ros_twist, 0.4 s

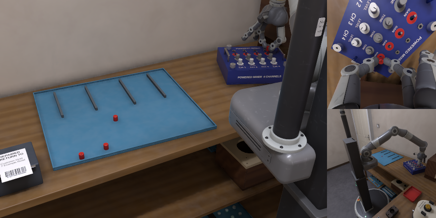R 682 -303 908, 4 2 -100, 95 30 5, 10, tips 0 -19 175, 30 108 170, 0 14 177, -30 94 176. Base. Camera -567 599 1549, 79 -28 -55, -33 -94 0

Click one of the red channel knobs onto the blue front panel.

twist: {linear: {x: 0.001, y: 0.000, z: -0.020}, angular: {x: 0.00, y: 0.00, z: 0.00}}
gripper: {position: 0.000}
thumb: {thumb_x: 0.000, thumb_y: 0.000, thumb_z: 0.000}
index: {index_x: 0.000, index_y: 0.000, index_z: 0.000}
middle: {middle_x: 0.000, middle_y: 0.000, middle_z: 0.000}
ring: {ring_x: 0.000, ring_y: 0.000, ring_z: 0.000}
cmd_vel: {linear: {x: 0.000, y: 0.000}, angular: {z: 0.000}}
